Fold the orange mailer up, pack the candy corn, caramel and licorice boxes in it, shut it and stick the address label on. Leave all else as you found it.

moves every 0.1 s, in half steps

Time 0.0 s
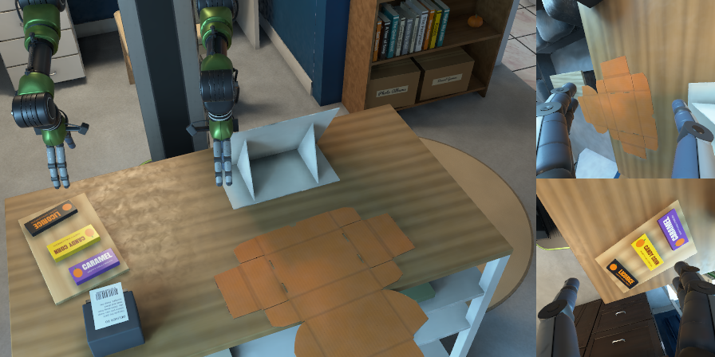C544 R368751524500600500508500400126t500425646i512574647m488574647e358665587 L471751514504588452493548588126t500575645i512426647m488426647e463684611

R498496507t500501500i500499500m500499500 L500498503t500499500i500501500m500501500
R500502506496494493500 L492496509496518501500t500497501i500503501m500503501
R501512501493488483500 L483492517489546502500t500491503i500507502m500507502
R503524497486480472500t500503501i500498501m500498501 L471488531480576502500t500498501i500502501m500502501
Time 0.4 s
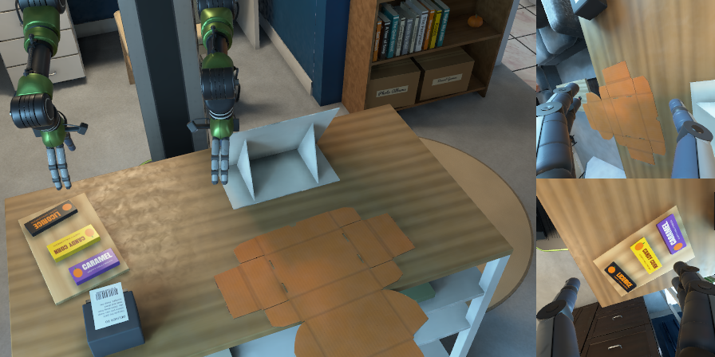C544 R369753523506600498512497401126t500426646i512572647m488572647e358667588 L469751515496586449506551586122t500570647i512430648m488430648e463686614

R502530493482474465500t500507503i500495502m500495502 L464484540474596501500t500488503i500509502m500509502
R503534497479466458500t500503501i500497501m500497501 L458484546475606498500t500500498i500501499m500501499
R507530502472458450500t500512503i500491502m500491502 L456484547475612496500i500501498m500501498
R508528509465450445500t500499499i500502499m500502499 L456486547475612490500t500502497i500500498m500500498
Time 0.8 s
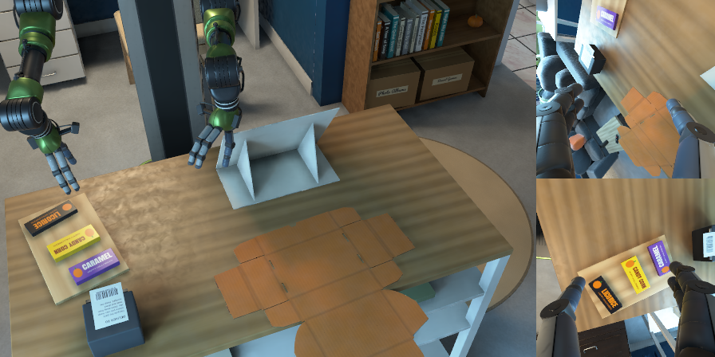C544 R370759522532594489529479406113t500435649i512566649m488566649e353674593 L461748522464579450553562559117t500568646i512434647m488434647e463695625

R509522513459446445500t500508501i500494501m500494501 L459486547477612486500t500499499i500500499m500500499
R509518516456442448500t500496497i500501498m500501498 L457486548478612482500t500490502i500507502m500507502
R509514519455442452500t500498497i500500498m500500498 L456484553479612479500t500496500i500504500m500504500
R509512519453440456500t500498498i500500498m500500498 L453484555480612475500t500497499
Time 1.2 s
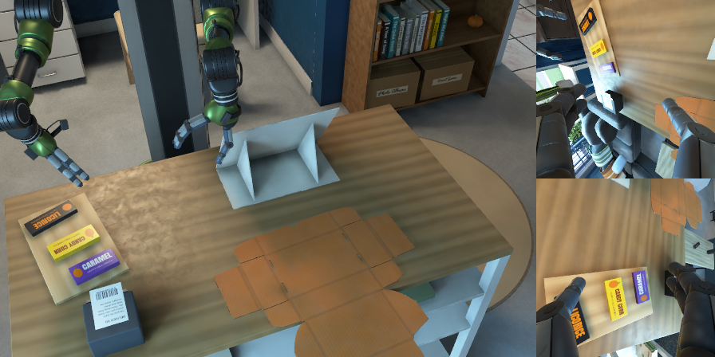C544 R373762524563576484546447429115t500434646i512566647m488566647e347685603 L453745530445578470581559505106t500562646i512439648m488439648e462699631

R507510520449440460500t500503500i500498500m500498500 L451484557479610470500t500499499i500502499m500502499
R507508520445440465500t500514502i500490502m500490502 L450484558479608468500t500496499i500503499m500503499
R505506517442440471500t500504501i500497501m500497501 L450484558478608463500t500496500i500504500m500504500
R505504514439440476500t500510501i500491501m500491501 L445484562480606459500t500495500i500504500m500504500
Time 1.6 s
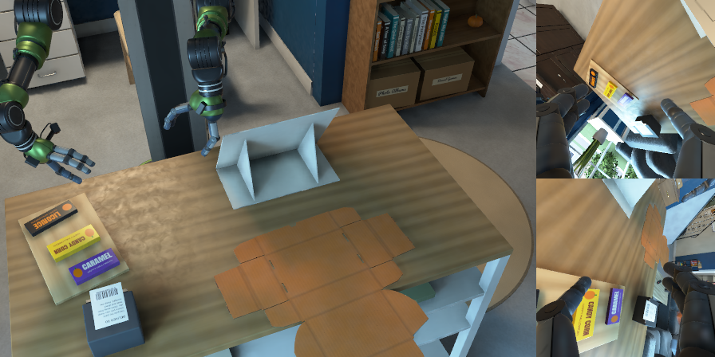C544 R374763526582557489551420468101t500442647i512560648m488560648e344690609 L445743540451587495575540447099t500558645i512442647m488442647e459701637

R503506513439440482500t500497498i500501498m500501498 L442484567479604455500t500495501i500504501m500504501
R502506509436440488500t500499498i500495498m500495498 L439482570478602450500t500486501i500510501m500510501
R502506506435442493500t500500499i500499499m500499499 L436482573478600448500t500497500i500503500m500503500
R501506504439446498500t500510500i500490500m500490500 L438484568478592448500t500492499i500509499m500509499
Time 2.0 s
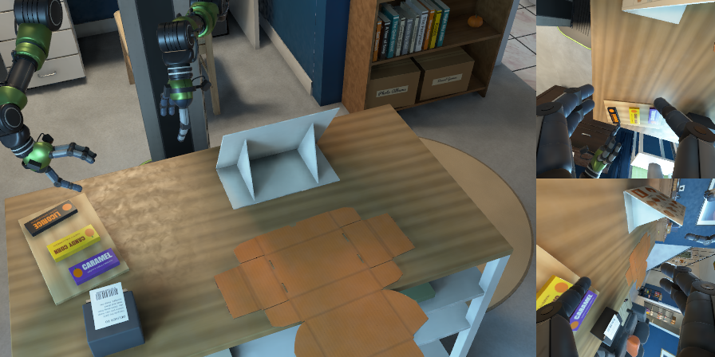C544 R375764528588548500547414517095t500443646i512555647m488555647e342692612 L435741552479598505538513408083t500549646i512449647m488449647e454705647

R499504501443452502500t500511500i500488500m500488500 L441484563480580451500t500490499i500510499m500510499
R500502500457466503500t500510500i500489500m500489500 L456488547485558462500i500511500m500511500
R500502500t500504500i500497500m500497500 L476492527t500495500i500505500m500505500
R501500501490494501500t500513499i500491500m500491500 L491498511t500498500i500505500m500505500
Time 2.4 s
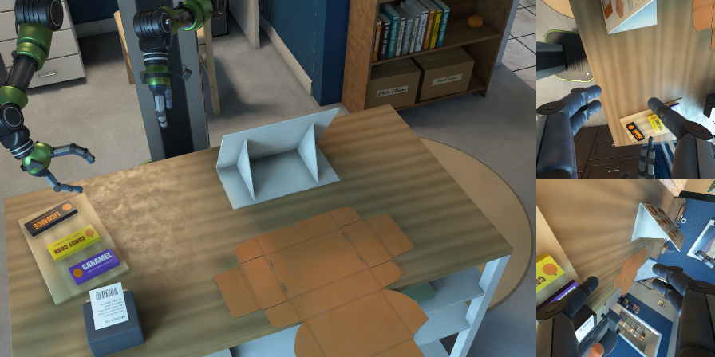C544 R374765528586550506543421544073t500454646i512544647m488544647e342693613 L428739559500600500509500400063t500540645i512459647m488459647e452707655

Rt500503500i500497500m500497500 L500500503500504500500t500492499i500505499m500505499
Rt500506499i500494499m500494499 L501500501t500486498i500510499m500510499
Rt500498500i500501500m500501500 Lt500501500i500501500m500501500
Ri500501500m500501500
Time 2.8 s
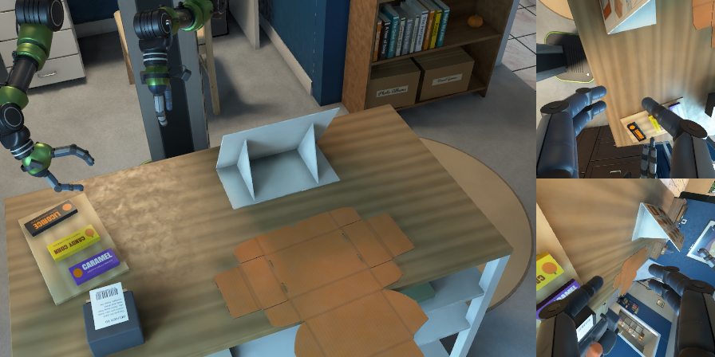C544 R375765527587550505542421545063t500460645i512540647m488540647e342693614 L428739558500600500508500400051t500533645i512465646m488465646e452707656

hold
R501496504 L501498504
R501496507 L501498504
L501498504
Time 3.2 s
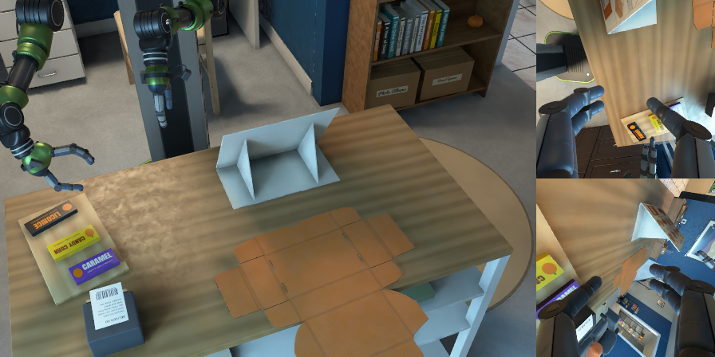C544 R375764528587550505542421545065t500458646i512540647m488540647e342693614 L428739559500600500508500400058t500538645i512463646m488463646e452707656

L501498504
hold
hold
hold
B501502502
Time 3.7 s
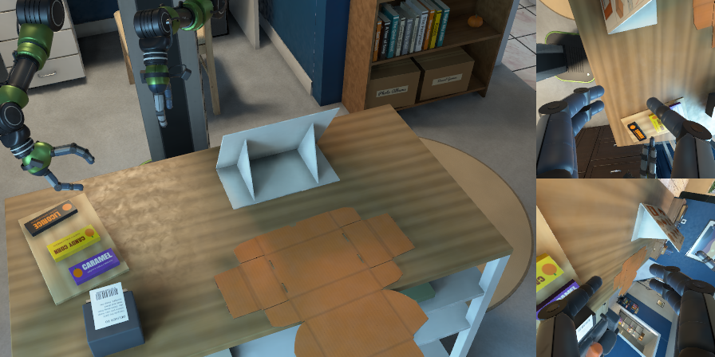C544 R375764528587550505542421545065t500458646i512540647m488540647e342694614 L428739559500600500508500400058t500538645i512463646m488463646e452707656

B504511510
B509524522
B514537534
B518547543
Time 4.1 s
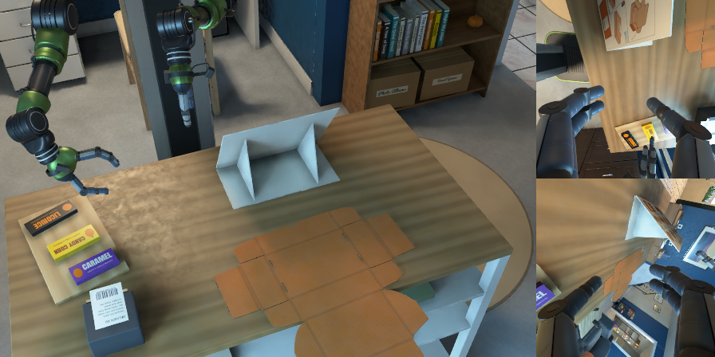C544 R398764523586549512538421548065t500458646i512540647m488540647e357693608 L449739558500600500515500401058t500538645i512463646m488463646e463707656

R516498500 B520554549
B521556551
B519552548
B516544541
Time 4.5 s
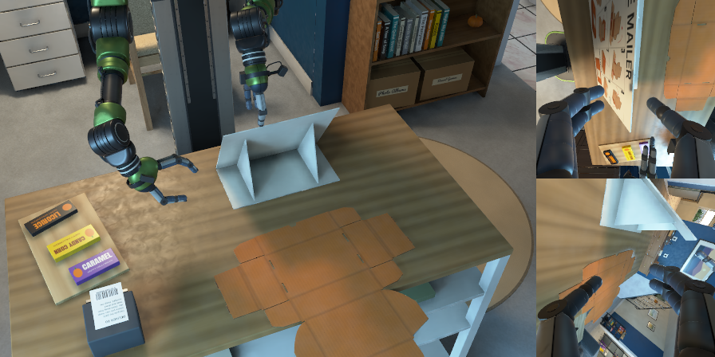C544 R449765518583550525532421553065t500458646i512540647m488540647e393694597 L495740560499600500530501405058t500538645i512463646m488463646e492707660

B512532531
B507519518
hold
hold
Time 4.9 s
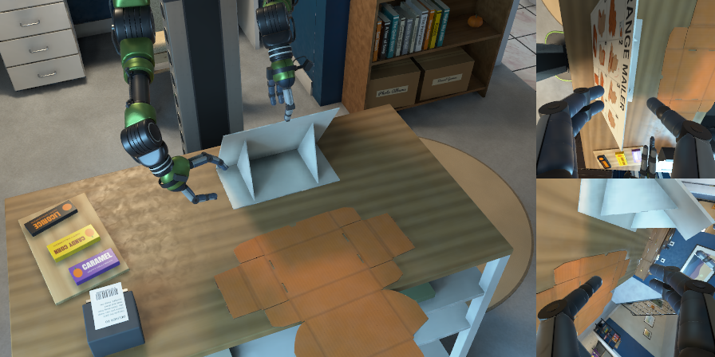C544 R463764519582550528529421554065t500458646i512540647m488540647e408694594 L506739563499600500534500406058t500538645i512463646m488463646e503707663

hold
hold
hold
hold
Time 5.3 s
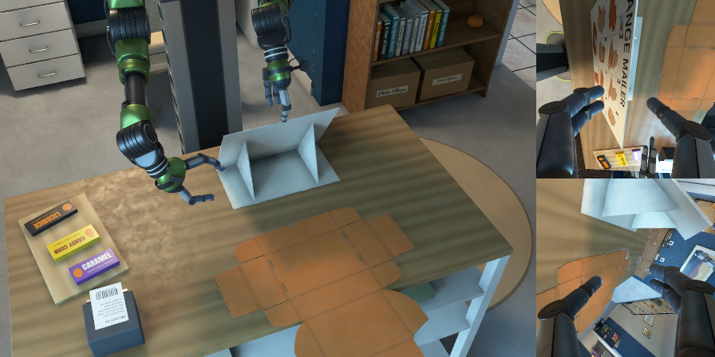C544 R462764519582550528529421554065t500458646i512540647m488540647e408693593 L505739562500600500534500406058t500538645i512463646m488463646e503707662

hold
hold
hold
hold
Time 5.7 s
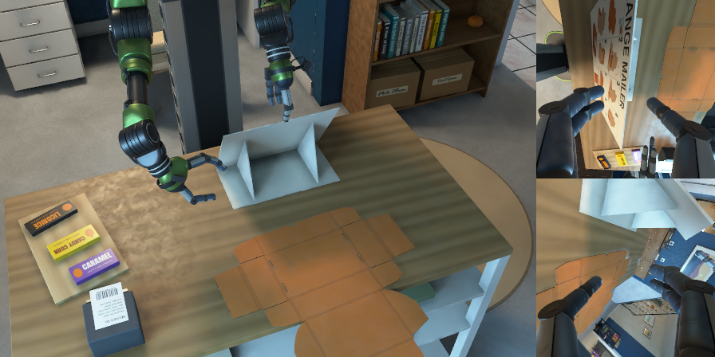C544 R462764519582550528529421554065t500458646i512540647m488540647e408694594 L506739563500600500534500406058t500538645i512463646m488463646e503707663

hold
hold
hold
L502520509t500499500i500501500m500501500
